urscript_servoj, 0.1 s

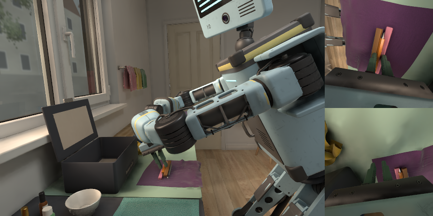R joints 94 28 -83 96 70 -89 -16, 494 -114 39, -1 -1 -100, -99 13 0, 18. L joints 92 7 -81 72 85 -97 -28, 450 -1 29, -38 0 -93, 93 -4 -38, 15. Torso joints 409. Base. Camera 332 792 389, 13 -98 -14, -99 -13 -5
servoj([1.6417, 0.4906, -1.4540, 1.6726, 1.2231, -1.5497, -0.2715]) # right
rq_move(213) # right
servoj([1.6038, 0.1203, -1.4177, 1.2590, 1.4863, -1.6971, -0.4803]) # left
rq_move(221) # left
set_torso([0.409])
set_base([0.000, 0.000, 0.0000])

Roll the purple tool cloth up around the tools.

servoj([1.6069, 0.1221, -1.4165, 1.2652, 1.4855, -1.6984, -0.4758]) # left
